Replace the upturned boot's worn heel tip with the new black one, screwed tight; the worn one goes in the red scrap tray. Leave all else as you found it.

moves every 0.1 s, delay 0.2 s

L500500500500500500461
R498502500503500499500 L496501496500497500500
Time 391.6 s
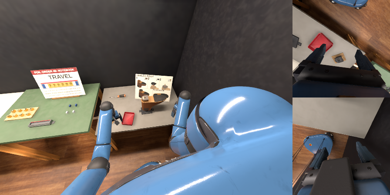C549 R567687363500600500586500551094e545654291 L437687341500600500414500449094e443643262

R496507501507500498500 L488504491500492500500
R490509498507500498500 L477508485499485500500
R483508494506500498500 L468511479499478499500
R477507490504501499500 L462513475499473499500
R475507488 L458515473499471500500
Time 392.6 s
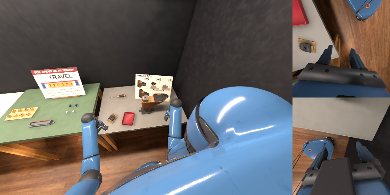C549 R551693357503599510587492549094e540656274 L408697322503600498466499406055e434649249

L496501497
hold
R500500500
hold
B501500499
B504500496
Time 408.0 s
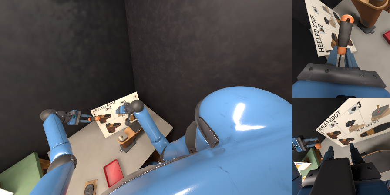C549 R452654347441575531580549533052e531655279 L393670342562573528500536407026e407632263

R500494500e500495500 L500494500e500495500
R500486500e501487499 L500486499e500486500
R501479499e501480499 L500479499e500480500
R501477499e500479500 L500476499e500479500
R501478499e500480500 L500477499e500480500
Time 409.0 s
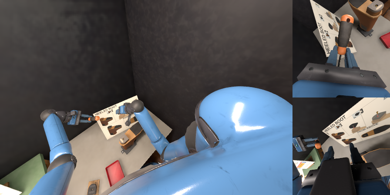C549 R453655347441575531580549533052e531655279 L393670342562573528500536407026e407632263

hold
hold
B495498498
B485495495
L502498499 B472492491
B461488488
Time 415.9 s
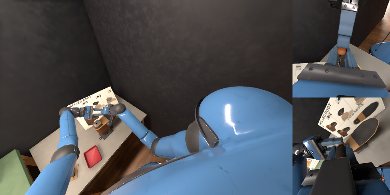C549 R418664353430564531571563531031e518652287 L416668356583547530503549413026e410626272

hold
hold
hold
hold
L501500500500500500519
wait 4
L500499499
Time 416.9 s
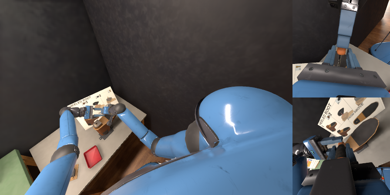C549 R418664353430564531571563530031e518652287 L416668356583547530503549413045e410626272

hold
hold
L500500500
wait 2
L490494496
R500499499499501499500 L480488492500500500525
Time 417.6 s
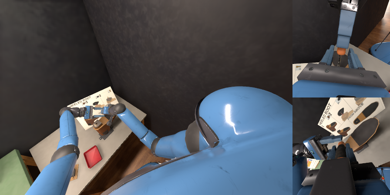C549 R418664353430564531571563530031e518652287 L416668356583547530503549413045e410626272

R498497496495508494500 L473487490500498501500
R495493493490516488500 L469490488499496502500
R487483490483524485500 L461497484496491503500
R479473489477530484500 L455505481493485504500
R472467489475534485500 L455516478491482504500
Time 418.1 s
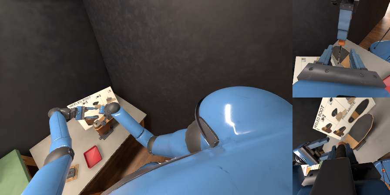C549 R415661351448578534584555503031e506647291 L400663350579551535509547412069e403626267

R469466489475534487500 L460525476490482503500
R471473490476532488500 L468531476490485502500
R474482490479530489500 L476534476489488501500
R480497490483525490500 L482532478489491501500
R487511489487519491500 L484526481490493501500
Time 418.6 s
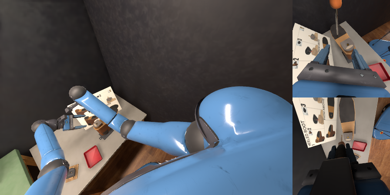C549 R400646346487598513573518434030e474618304 L380677337564562546533531411070e402632257

R494519491492513493500 L486518486493494502500
R499520493496508496500 L489509491496495502500
R501514496499503498500 L494503495498497502500
hold
R501500499500500500500
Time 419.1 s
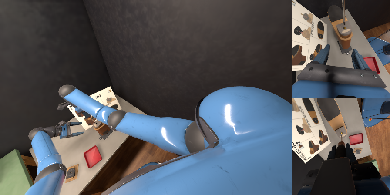C549 R396654341500600500557500418030e467607306 L373686330558568545542522412070e400633254

hold
hold
hold
R501504502
R503509503
R503511501
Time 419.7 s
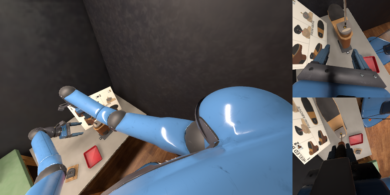C549 R396655341500600500557500418030e467607306 L373686330557569544542522412070e400633254

R501510500500497500500
R500506499500478500500
R500503498500457500500
R500503498500448500500
R500503498499446499500
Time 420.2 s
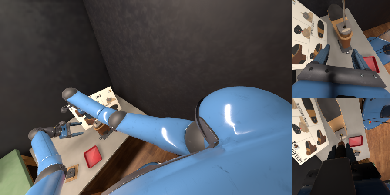C549 R396659342500600500575500433030e467608306 L373686330557569544542522412070e400633254

R501503499499445499500
R501503499499445500500
R501503499499445500500
R501503498500446500500
R501503499500446499500
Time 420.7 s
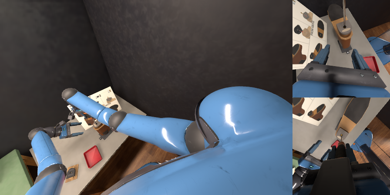C549 R396659341500600500596500529030e467609306 L373686330557569544542522412070e400633254

R501503499500445499500
R501503499499446499500
R501503500499446500500
R501503500499445500500
R501503499500445500500
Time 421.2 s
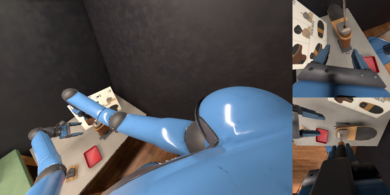C549 R396659341500600500524500597030e467609306 L373686330557569545542522412070e400633254

R501503499500446500500
R501503500500446500500
R501503500499446500500
R501503500499446500500
R500503500500445500500
